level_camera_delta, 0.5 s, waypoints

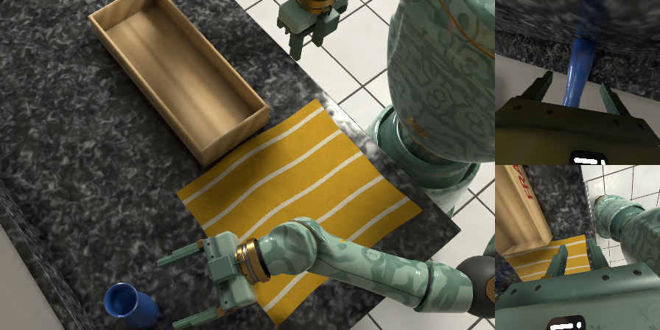R 104 719 538, 0 100 0, 80 1 60, 40. L -117 787 118, -92 26 -30, 31 1 -95, 89. Base. Camera 873, 0 92 39, 100 0 0

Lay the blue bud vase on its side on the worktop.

R500500500 L435518475500500500497 B500500500
